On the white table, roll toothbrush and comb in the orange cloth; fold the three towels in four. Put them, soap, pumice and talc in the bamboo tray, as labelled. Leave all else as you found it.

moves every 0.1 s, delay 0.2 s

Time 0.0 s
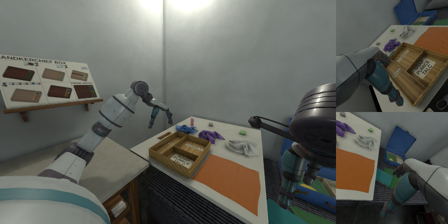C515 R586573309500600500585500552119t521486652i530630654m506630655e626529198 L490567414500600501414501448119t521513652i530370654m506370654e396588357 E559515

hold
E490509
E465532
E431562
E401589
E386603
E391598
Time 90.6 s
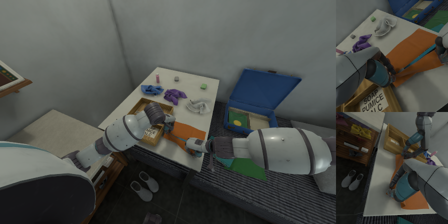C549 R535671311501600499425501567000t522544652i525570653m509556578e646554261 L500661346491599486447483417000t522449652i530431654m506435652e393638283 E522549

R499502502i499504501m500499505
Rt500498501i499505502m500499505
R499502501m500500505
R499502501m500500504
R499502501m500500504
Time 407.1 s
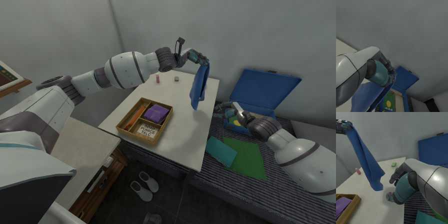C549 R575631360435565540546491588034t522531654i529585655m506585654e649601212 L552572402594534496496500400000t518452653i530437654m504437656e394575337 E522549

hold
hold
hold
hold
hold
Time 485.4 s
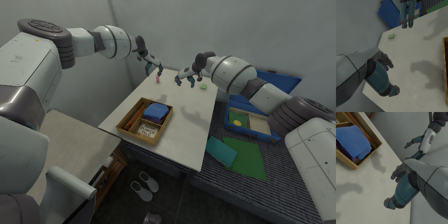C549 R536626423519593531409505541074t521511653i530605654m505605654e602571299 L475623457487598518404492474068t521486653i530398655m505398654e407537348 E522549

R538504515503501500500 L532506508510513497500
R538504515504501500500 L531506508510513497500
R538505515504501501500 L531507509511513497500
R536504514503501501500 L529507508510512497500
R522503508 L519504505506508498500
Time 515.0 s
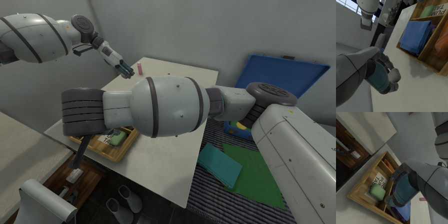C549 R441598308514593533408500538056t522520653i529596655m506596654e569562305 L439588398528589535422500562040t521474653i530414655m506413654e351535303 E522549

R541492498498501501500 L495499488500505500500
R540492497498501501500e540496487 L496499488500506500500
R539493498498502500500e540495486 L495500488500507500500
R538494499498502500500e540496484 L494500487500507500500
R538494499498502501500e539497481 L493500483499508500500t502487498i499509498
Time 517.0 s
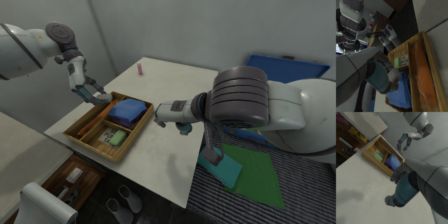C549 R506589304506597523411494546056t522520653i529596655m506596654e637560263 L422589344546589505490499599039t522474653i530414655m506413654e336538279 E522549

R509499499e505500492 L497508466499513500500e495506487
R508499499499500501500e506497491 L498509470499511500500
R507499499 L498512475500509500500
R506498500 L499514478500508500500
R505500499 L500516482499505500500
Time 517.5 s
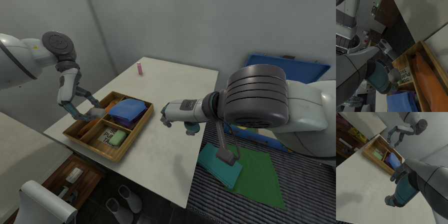C549 R511588303504598522412493547056t522520653i529596655m506596654e642560257 L420593325545589494514500599039t522474653i530414655m506413654e333540272 E522549

R504500499 L501517486499504500500
R503501499 L501518488500503500500t500487498i500509498m501504499
R503500499 L501516489500503500500t500485497i500510498
L500510492t501483497i500511498m500505499
Lt501481496i500512497m500506498
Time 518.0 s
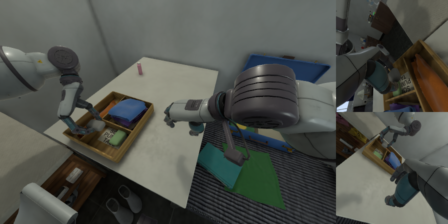C549 R514588303504598522412493547056t522520653i529596655m506596654e644559253 L421602316545589490523500597040t522474653i530414655m506413654e332540268 E522549

Lt501484497i500511497m500505498
Lt501487498i500509498m500504499
hold
R500500499
hold
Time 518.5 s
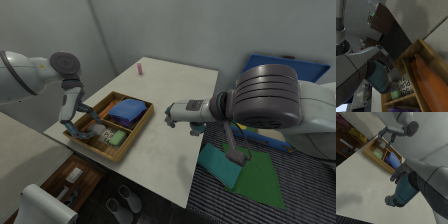C549 R514587303504598521412493547056t522520653i529596655m506596654e644559253 L421604314544589489525500597040t522474653i530414655m506413654e332540268 E522549

L501500500
hold
hold
hold
L500509500
L500518500
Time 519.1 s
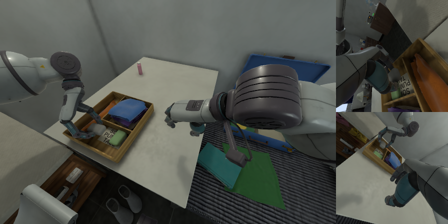C549 R514587302504598521412493547056t522520653i529596655m506596654e644559253 L421604314544589489525500597040t522474653i530414655m506413654e332540268 E522549

L500521500
Re500499500 L500519501t501484497i499510498e501504503
L500516500t501482496i499511497m500505498
L500512500t502481496i499512497m500506498
L499510499i500513497
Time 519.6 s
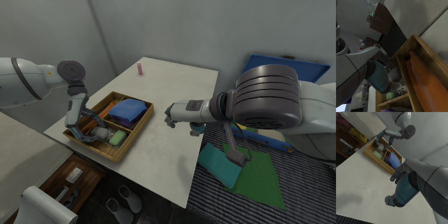C549 R514588302504598521412493547056t522520653i529596655m506596654e644559253 L421613314545589488525500597040t522474653i530414655m506413654e332541270 E522549

L500509500t501487498i500509498m500504499
L500505500
hold
hold
R500500500
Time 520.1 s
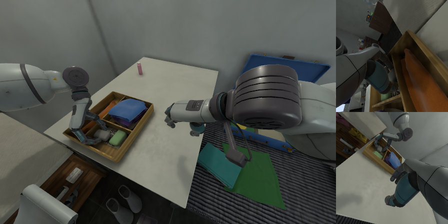C549 R514588302504598521412493547056t522520653i529596655m506596654e644559253 L421618314545589489525500597040t522474653i529414655m506413654e333541270 E522549

L500500500
L500503500
L500505500
Lt501485497
Lt501483497i500511498m501504499
Lt501481496i500512497m501505498
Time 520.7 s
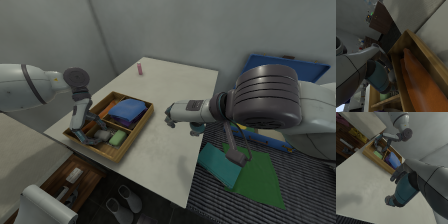C549 R514588303504598521412493547056t522520653i529596655m506596654e644559253 L421618314544589488525500597040t522474653i529414655m505414654e333541271 E522549

hold
Lt501485497i500509498m500504499
L499500499t500495500i500503500m500501500
L499499499t500501500i500499500m500499500
hold
Li500499500m500498500
Lt500500499i500499500
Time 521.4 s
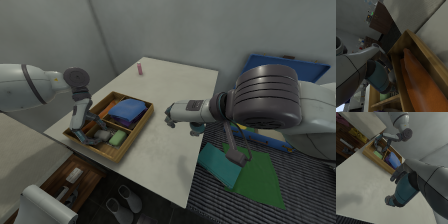C549 R514588302504598521412493547056t522520653i529596655m506596654e644559253 L421618314544589488525500597042t522476654i529413655m506414654e333541271 E522549

Lt500502500i500497500m500495500
Lt500503500i500496500m500493500
Lm500492500
L500500499t500501500
Lt500499500m500495501
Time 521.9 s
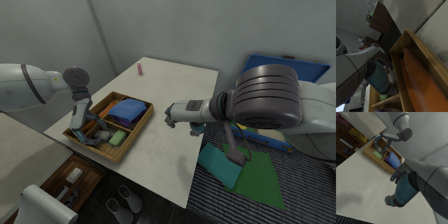C549 R514588303504598521412493547056t522520653i529596655m506596654e644559253 L421618314544589488525500597048t522479653i529410655m506411654e333541270 E522549

Lm500495501
hold
L499499499
L499493499
L500487499m500497500
L500484499m501500500
L500482500t500499500i500498500m500502500
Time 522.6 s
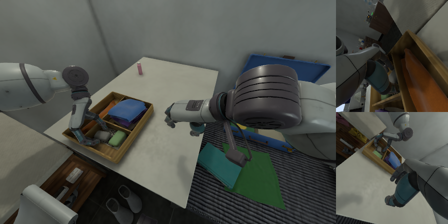C549 R514588303504598521412493547056t522520653i529596655m506596654e644559253 L421615314544589489525500597051t522478653i529409655m505404654e332541270 E522549

L500478500m500503500
L501474501
L501470500
L500469500
L500479500
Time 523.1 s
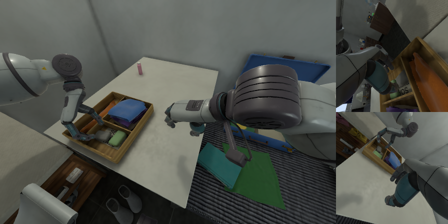C549 R514588303504598521412493547056t522520653i529596655m506596654e644559253 L421604314544589489525500597050t522477653i529407655m506407654e332540268 E522549

hold
hold
hold
L500494516500493501500t499501500i500499500m500498500
L500488532500486501500t499505500i500495500m500494500
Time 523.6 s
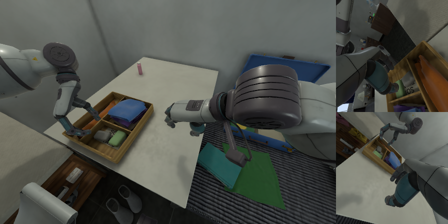C549 R514588303504598521412493547056t522520653i529596655m506596654e644559253 L421597314544589489525500597050t522477653i529407655m506407654e332540267 E522549

L500486540500483501500t500508500i500492500m500491500
L500487540500483501500t500511500i500490500m500490500
L500486539500483501500i500492500m500493500
L500486539500483501500
L501488539501482501500
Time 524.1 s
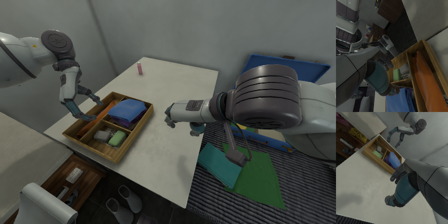C549 R514588303504598521412493547056t522520653i529596655m506596654e644559253 L421590334544590501497501600071t521488653i530396655m506396654e334539274 E522549

L503490540501482501500
L505492541501483501500
L506494542501483500500
L507496543501483500500
L508498543501482500500
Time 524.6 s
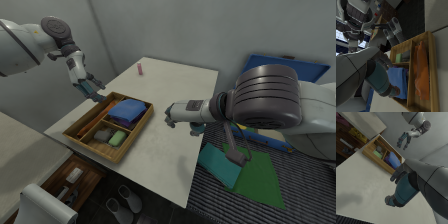C549 R514588303504598522412493547056t522520653i529596655m506596654e644559253 L422585356540591514465501594074t521489653i530395655m506395654e338538282 E522549

Re500499500 L509499544501482500500e510495518
L510500544501483500500
L511498548501481500500
L511499547501482500500
L510500545502483500500
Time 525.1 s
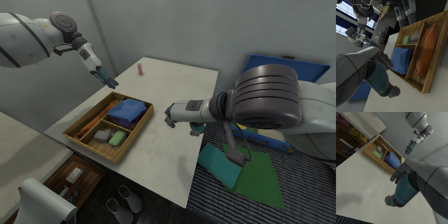C549 R514588303504598522412493547056t522520653i529596655m506596654e644559253 L427584380533591525438501578074t521489653i530395655m506395654e344536293 E522549

L510500544502482500500
L510500544501482501500
L510499544501483500500e514494519
L511500544501483500500
L511499544502482500500
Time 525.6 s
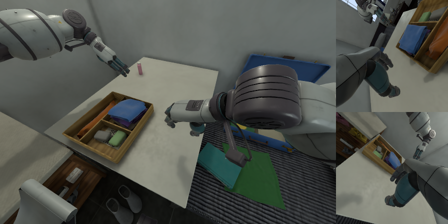C549 R514588303504598522412493547056t522520653i529596655m506596654e644559253 L432584404524591534417501555074t521489653i530395655m506395654e352534304 E522549

L511500544502483501500
L510500544502484501500
L509502542501485500500
L508504539501487500500e520495519
L507506536502490500500
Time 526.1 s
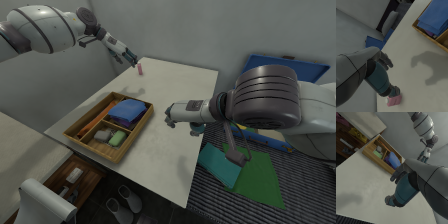C549 R514588303504598521412493547056t522520653i529596655m506596654e644559253 L436584428512591539404501528074t521489653i530395655m506395654e362533316 E522549

L506506535502491501500
L505509533501493501500
L505509532501494500500
L505511531501494500500
L504510529501494501500
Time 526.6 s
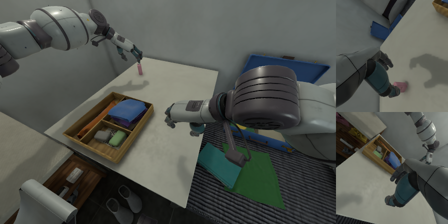C549 R514588303504598521412493547056t522520653i529596655m506596654e644559253 L439588446506591541401501513074t521489653i530395655m506395654e375533327 E522549

L503505518
L501502506
hold
hold
L503505505498495500500t500496500m500502500
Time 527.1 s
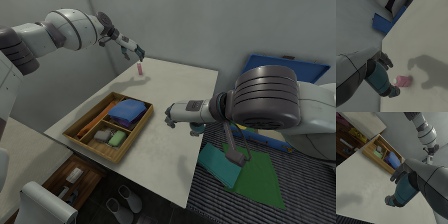C549 R514588303504598521412493547056t522520653i529596655m506596654e644559253 L440591454503591542400500508074t521489653i530395655m506395654e382534331 E522549

L505511510494489500500t500493500i500504500m500505500
L507514512492487500500i500507500
L505513511493487500500t500495500i500504500m500505500
L504512510494489500500t500496500i500504500m500505500
L502511508496491500500t500499500i500501500m500501500
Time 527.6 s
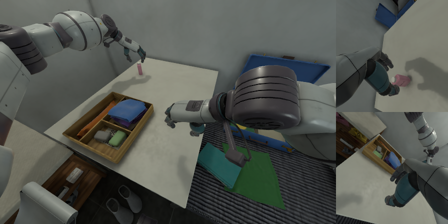C549 R514588303504598521412493547056t522520653i529596655m506596654e644559253 L442596458497595532400501491062t522483653i530400655m506400654e388535335 E522549

L502512506497494500500t500494499i500506499m500502499
L501513505t500499500i500503500m500501500
L501514505500499500500t500495500i500504500m500503500
L500514504t500502500i500499500m500501500
L499513504
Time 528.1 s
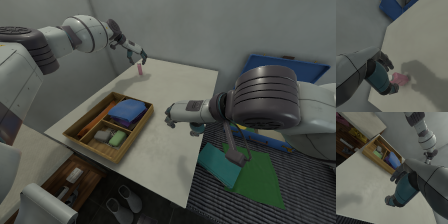C549 R514588303504598521412493547056t522520653i529596655m506596654e644559253 L443602461495596527402500481054t522479653i529404655m506404654e394537338 E522549

L499512503m500499500
L500508502500500500500
hold
hold
hold
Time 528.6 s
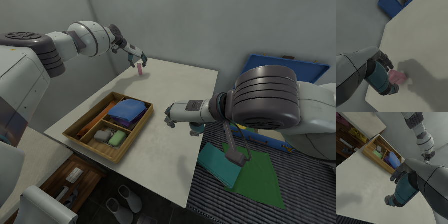C549 R514588303504598521412493547056t522520653i529596655m506596654e644559253 L443607463495596527402500481056t521480653i529403654m506404654e396540339 E522549

L500500501t500498500i500501500m500501500
L501501502t500495500i500505500m500504500
hold
Lt500496500i500505500m500504500
Lt500497500i500505500m500504500
Lt500497500i500505500m500504500
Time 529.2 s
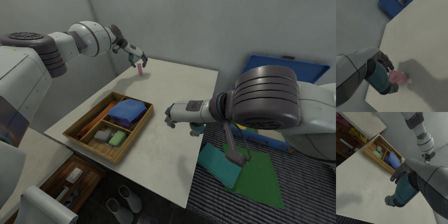C549 R514588303504598521412493547056t522520653i529596655m506596654e644559253 L443607463495596527402500481048t522476653i529408654m506407654e397540339 E522549

Lt500497500i500505500m500504500
Lt500497500i500505500m500504500
Lt500497500i500505500m500504500
Lt500497500i500505500m500504500
Lt500496500i500505500m500504500
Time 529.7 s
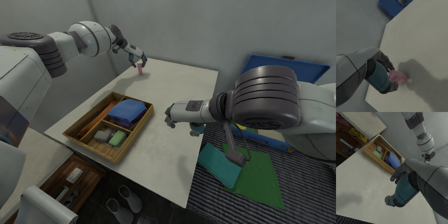C549 R514588303504598521412493547056t522520653i529596655m506596654e644559253 L443607463495596527402500481036t522472653i529416655m506414654e397540339 E522549

Li500505500m500504500
Lt499496500i500505500m500504500
Lt499501500i501500500m500504500
Lt500501500m500504501
Lm500504500
